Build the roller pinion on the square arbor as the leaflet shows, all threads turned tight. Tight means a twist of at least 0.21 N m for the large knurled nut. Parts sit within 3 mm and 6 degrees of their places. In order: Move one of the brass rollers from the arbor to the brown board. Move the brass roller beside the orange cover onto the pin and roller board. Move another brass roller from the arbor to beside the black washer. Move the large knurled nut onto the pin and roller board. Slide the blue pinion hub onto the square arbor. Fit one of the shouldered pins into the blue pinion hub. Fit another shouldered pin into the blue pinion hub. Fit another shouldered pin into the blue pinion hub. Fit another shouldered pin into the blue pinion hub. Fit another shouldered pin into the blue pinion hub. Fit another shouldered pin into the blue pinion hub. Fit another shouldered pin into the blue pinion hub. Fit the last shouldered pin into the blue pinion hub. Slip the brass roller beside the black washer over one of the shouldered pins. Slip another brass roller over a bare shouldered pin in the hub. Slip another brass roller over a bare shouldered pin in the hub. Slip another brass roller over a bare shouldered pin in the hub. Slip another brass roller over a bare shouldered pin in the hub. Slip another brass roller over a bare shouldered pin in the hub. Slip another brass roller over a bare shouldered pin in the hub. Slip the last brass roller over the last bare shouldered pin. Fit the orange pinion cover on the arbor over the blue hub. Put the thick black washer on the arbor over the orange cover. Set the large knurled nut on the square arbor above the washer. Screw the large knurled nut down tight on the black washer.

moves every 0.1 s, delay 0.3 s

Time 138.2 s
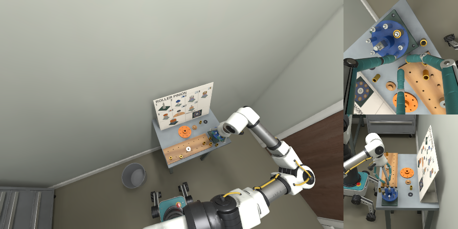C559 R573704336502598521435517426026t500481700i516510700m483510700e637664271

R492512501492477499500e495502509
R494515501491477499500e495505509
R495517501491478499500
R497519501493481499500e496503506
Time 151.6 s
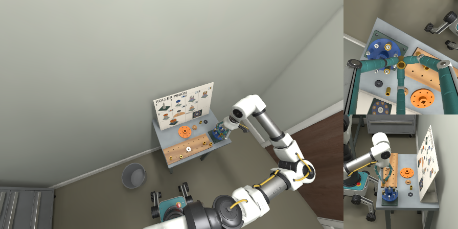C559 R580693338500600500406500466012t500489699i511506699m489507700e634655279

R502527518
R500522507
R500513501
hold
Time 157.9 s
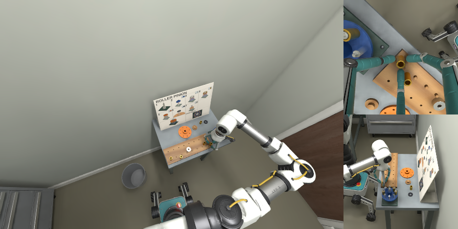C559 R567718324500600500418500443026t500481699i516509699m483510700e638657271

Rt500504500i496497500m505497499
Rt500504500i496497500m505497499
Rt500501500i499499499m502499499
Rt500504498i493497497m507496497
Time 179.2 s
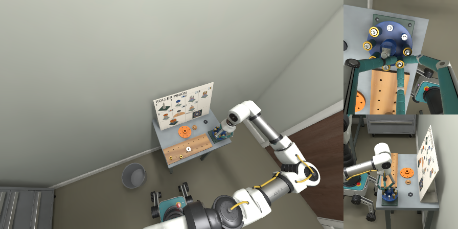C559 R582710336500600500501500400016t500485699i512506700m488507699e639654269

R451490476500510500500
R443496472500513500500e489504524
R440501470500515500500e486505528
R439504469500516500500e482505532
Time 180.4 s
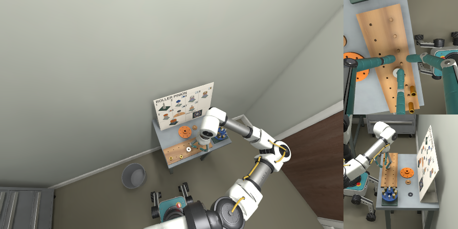C559 R538706313500600500461500408025t500481699i517509699m484509699e619659299

R459510478500509501500
R472511485
R486509491
hold
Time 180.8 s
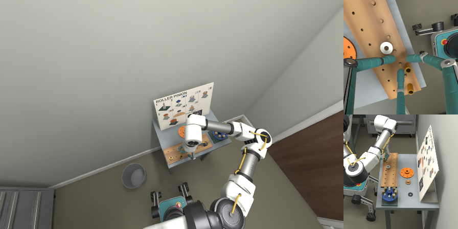C559 R520709304501600501447501415025t500481699i517509699m484509699e602658313

hold
hold
R499499499
hold
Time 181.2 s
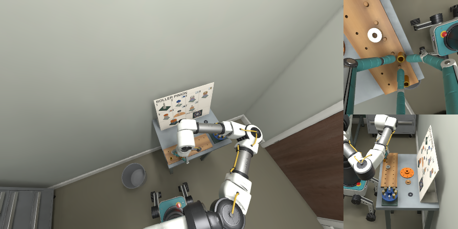C559 R515712301500600501444500417025t500481699i517509699m484509699e600659315

R499503499
R499509499
R500515500
R500518499
R500515499
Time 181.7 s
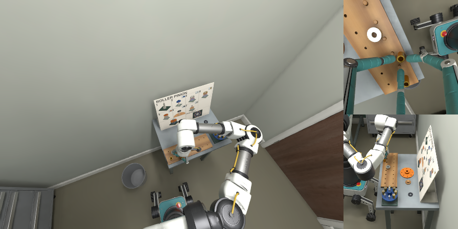C559 R515713302500600501444500417025t500481699i517509699m484509699e600659314

hold
R499503499
hold
hold
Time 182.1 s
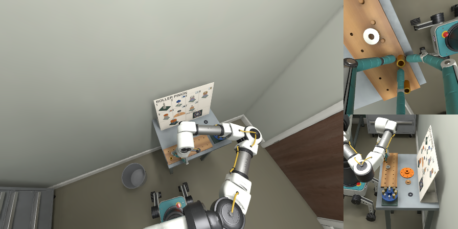C559 R515718302500600500444500417025t500481699i517509699m484509699e601662314

hold
Rt500501500i498499500m502499500
Rt500504500i496498500m504498500
Rm504498500
Rt500504500i496498500m504498500
Rt500504500i497498500m504498500
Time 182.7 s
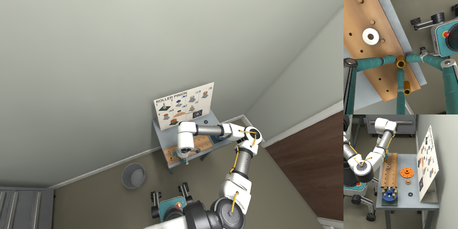C559 R515719302500600501444500417023t500482699i516509699m485509699e601662314

Ri496498500m504498500
Rt500501500i498499499m502499499
Rt500504498i493496497m507496497
Rt500508497i488493495m512493495
Rt500510496i486492494m514492494
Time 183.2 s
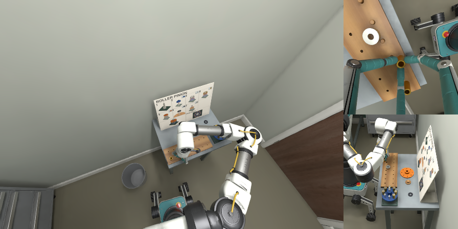C559 R515718302500600501444500417014t500487699i512507700m489507700e601662314

R500497499m513493495
R503491501
R509482505500501500500
R523476512m513494495
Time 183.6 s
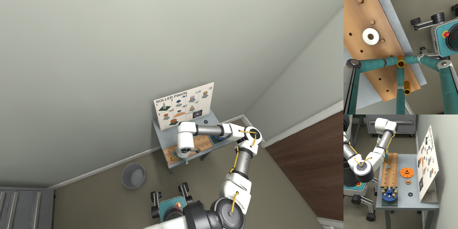C559 R515718302500600500444500417012t500488698i511507699m490505699e601662314

R537473520
R549473527500501499500
R555473530
R556474531500501499500
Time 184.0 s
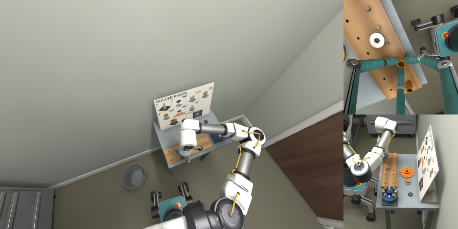C559 R521712305499600500444500417012t500488698i511507699m490506699e607659310

R557474531500502500500
R557474532e537487457
R558474532500502499500
R558473532
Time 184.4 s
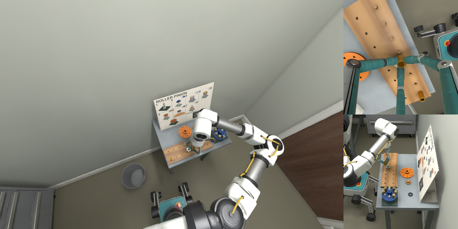C559 R538704315500600500443500418012t500488698i511507699m490506699e622656297

R557474531500502499500
R557474531
R557474531
R557474532501501499500
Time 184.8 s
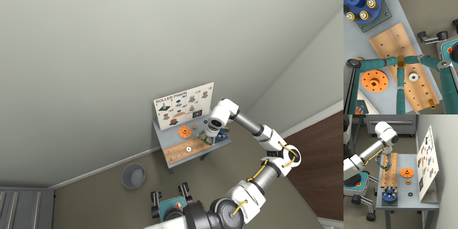C559 R557696326500600499441499419012t500488698i511507699m490506699e630652286

R558475532501502499500
R558481532
R557492531t500508498i487491495m514495495
R547513526501501499500
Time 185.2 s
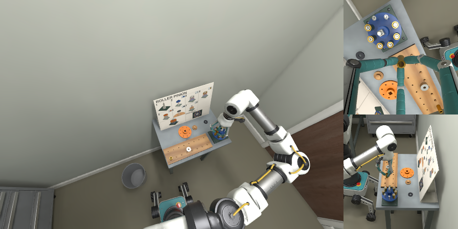C559 R575688337499600500440499420012t500488698i511507699m490506699e633651280

R535531519
R520538510i485493494m513494495
R510534504
R502522500
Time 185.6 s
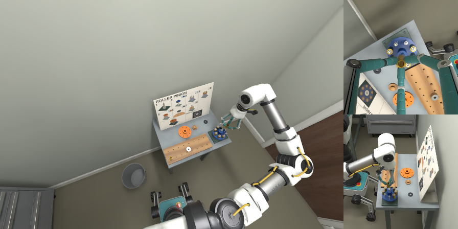C559 R592690347499600499439499421012t500488699i512506699m491506699e635651277

hold
R498502498500501500500
hold
R499498499
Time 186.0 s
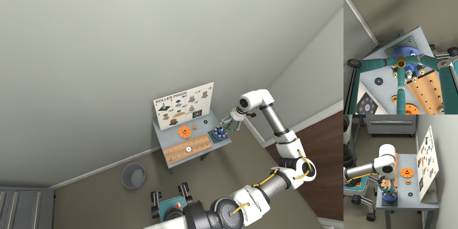C559 R594700348500600500439500421012t500488699i512506699m491506699e636653274

hold
R499499499
R499501499
R499504499
R499505499
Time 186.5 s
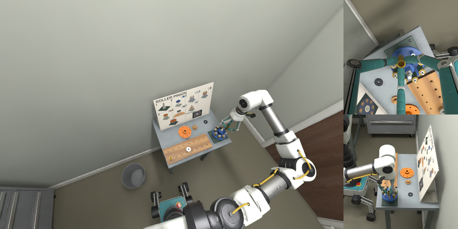C559 R594700348500600500438500422012t500488699i512506699m491506699e636653274

R499506499
R499506499
R499506499
R499506498
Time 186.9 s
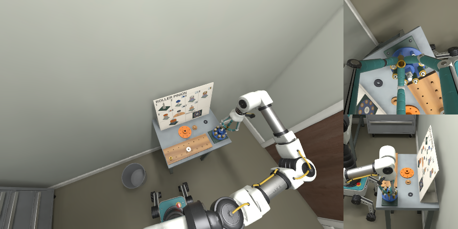C559 R594702348500600500438500422012t500488699i512506699m491506699e637653273

R499506498i485493494m512493495
R499506498
R499506499
R499506499
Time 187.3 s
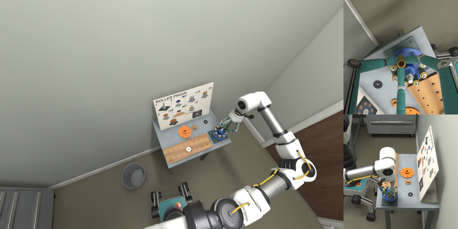C559 R594704348500600500438500422012t500488699i512506699m491506699e637653273

R499506499
R499506499
R499506499
R499506499
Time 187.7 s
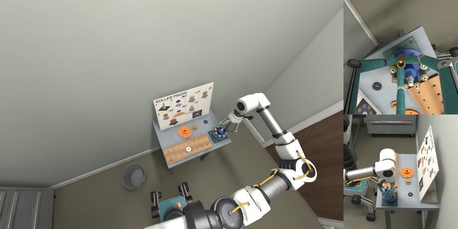C559 R594707348500600500438500422012t500488699i512507699m490506699e637654272

R499506499
R499506499
hold
hold
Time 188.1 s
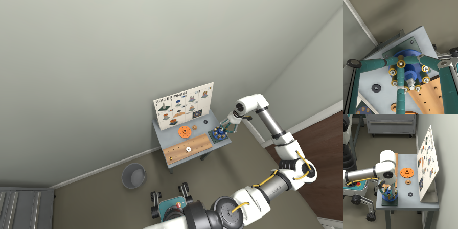C559 R594709348500600500438500422012t500488699i512507699m490506699e637654272

hold
Rt501507497m512495495
Rt500504499i493496498m506498498
R499497499t500499500i501500500m500500501
Ri501501500m499500500
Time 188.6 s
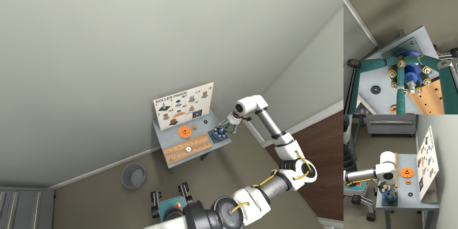C559 R594710348500600500438500422012t500488699i512507699m490506699e637654272

R499495499t500498500i501501500m499500500
R499488498500499500500t500498500i501501500m498501499
R499478498500497500500t500497500i502501500m497502500
R498462498500493500500i503501500
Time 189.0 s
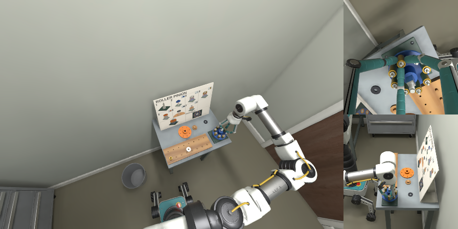C559 R594710348500600500438500422015t500486699i513508699m489506700e637654272

R494451496500489500500t500498500i502501500m497502500
R482447490500485500500t500498500e494491513
R468452483500482500500t500498501m498501500
R454468476500480500500
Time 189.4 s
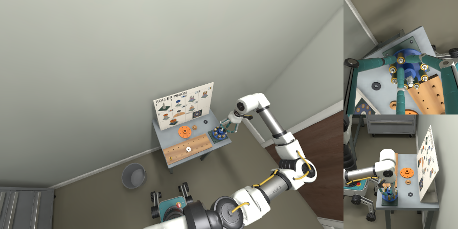C559 R594703348500600500441500419021t500483699i516509699m486508699e636653274

R445486472500478500500
R440502470500477500500
R439510469500476500500
R438513469499475500500
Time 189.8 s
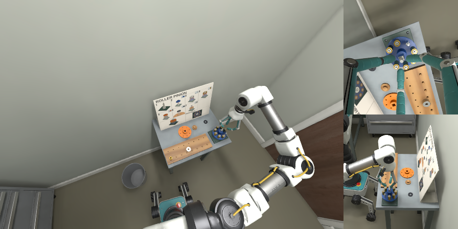C559 R584689343500600500459500409025t500481700i516509700m484509699e634651279

R438513469499474500500
R438513468499474500500
R439514468500473501500e481505526
R439514468500473501500e477504529
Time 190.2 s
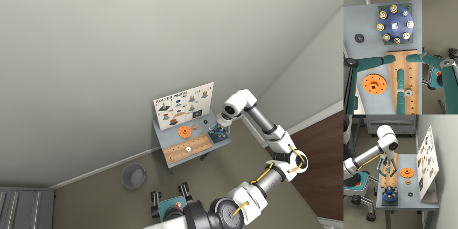C559 R564692334500600501484501401025t500481700i516509700m484509699e630652286

R439514468500473501500e472504532
R439514469499474501500e467504535
R438514469499475501500e464498535
R439514469499476501500e460496535
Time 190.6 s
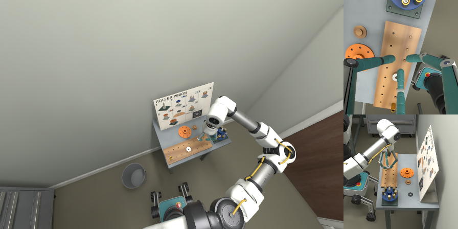C559 R545697324500600501514501401025t500481700i516509700m484509699e622654296

R439513468500476500500
R439514468500477500500
R439514469500479501500
R441514470500481501500e446500530
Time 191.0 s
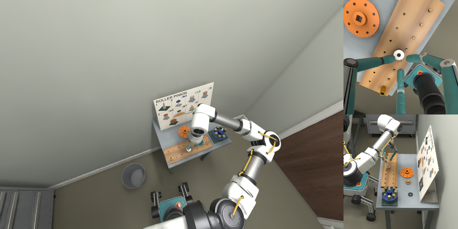C559 R526702314500600500541500409025t500481700i516509700m484509699e608653309

R446514471500484501500e449494525
R458515477500488501500e461494517
R472516484500492500500e475500510
R485512492
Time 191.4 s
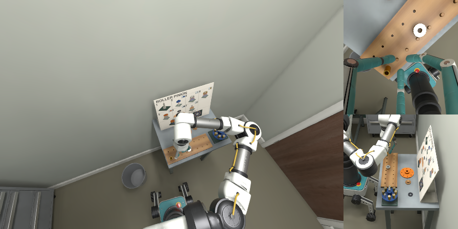C559 R507707304500600500561500421025t500481700i516509700m484509699e589653320

hold
hold
hold
hold
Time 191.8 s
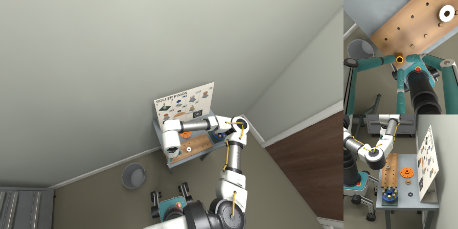C559 R498712300501600500568500427025t500481700i516509700m484509699e582652323

hold
R500506499
R500513499
R500518499
R500517499
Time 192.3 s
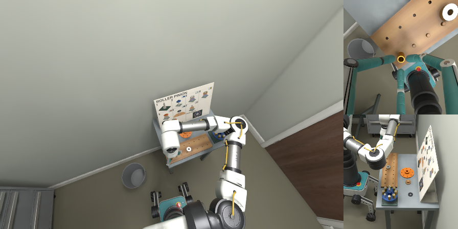C559 R498712300500600500568500427025t500481700i516509700m484509699e582653323

R500512498
hold
hold
hold
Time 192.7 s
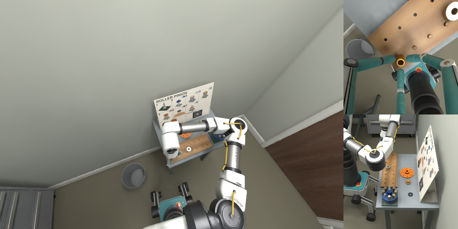C559 R498718300500600500568500427025t500481700i516509700m484509699e582656323

hold
Rt500506500i496498500m504498500
hold
Rt500506500i496498500m504498500
Rt500506500i496498500m504498500
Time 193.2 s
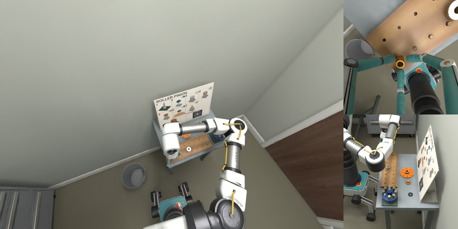C559 R498719300500600500568500427023t500483700i515509699m484509699e582657323

Rt500501500i496497500m504498500
Rt500503499i497498499m503498499
R499499499t500508496i492495496m508495496
Rt500512495i487493494m513492494
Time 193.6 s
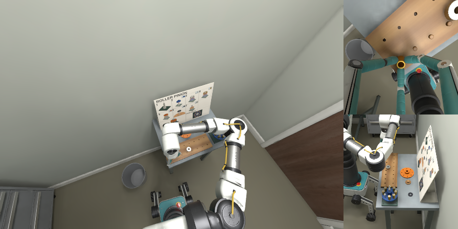C559 R498719300500600500568500427014t500487700i512507700m488507700e582656323

R499493499t500512495i486492494m513492494
R500483499m513491495
R506469502t500510497i487491495
R516458506
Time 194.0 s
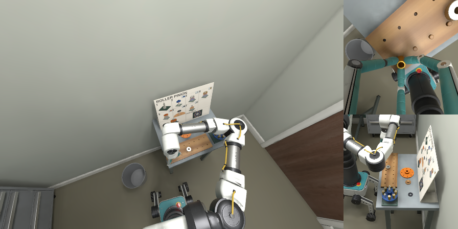C559 R498719300500600500568500427012t500489699i511507699m489507699e582656323

R531455512
R546461518
R556470522
R562478525500500500500
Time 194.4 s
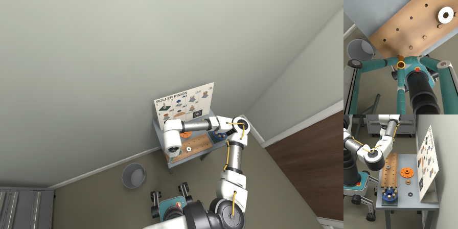C559 R503708302500600500568500427012t500488699i510507699m489507699e587651321

R564483525t500511496i488491495
R565486526e562500452
R565487525e557499450
R565487526
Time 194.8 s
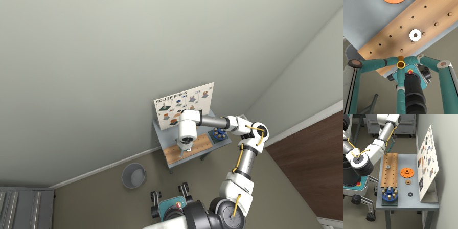C559 R521699310499600500568500427012t500488699i510507699m489507699e607650310

R565486526
R565486526
R565486526
R565486526
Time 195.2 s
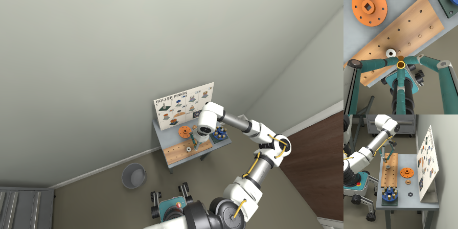C559 R542695318499600500569500427012t500488699i511507699m489507699e623649294

R565486526
R565486526
R566488526i488490495m512491495
R566491526
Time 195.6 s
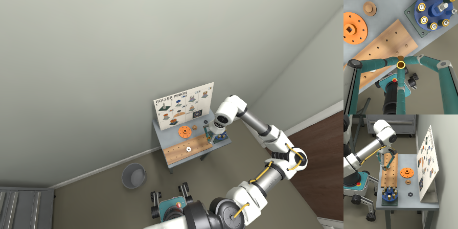C559 R563691327499600500569500427012t500488699i511507699m489507699e633650282

R562501524
R553516521
R539528515
R523532508
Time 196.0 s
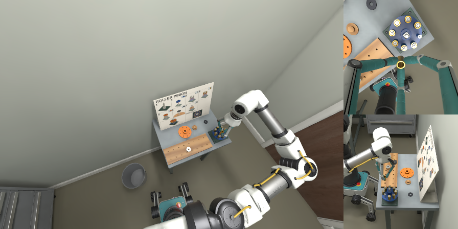C559 R584689336499600500569500427012t500488699i511506699m489507699e637650273

R510526503
hold
hold
Rt500511497m511490495
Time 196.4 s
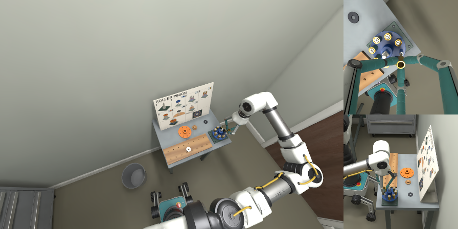C559 R594698340500600500568500427012t500488699i511506699m489507699e639651268

hold
hold
R499500499
R499502500
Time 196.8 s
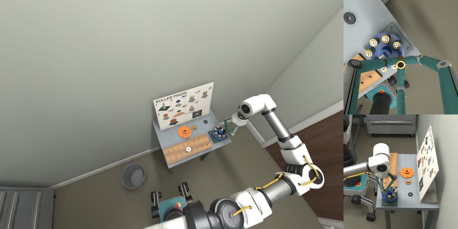C559 R594700340500600500569500427012t500488700i510506699m489506699e639651267

R498504500
R499505500i490490495
R499505499
R499505499
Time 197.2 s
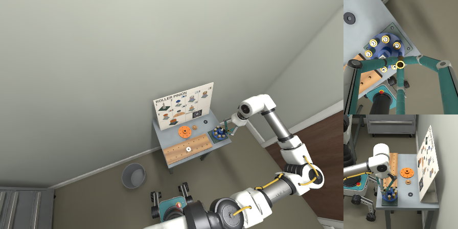C559 R594701341500600500568500427012t500488700i510506699m489506699e639652267

R499506498
R499506499
R499506498
R499506499
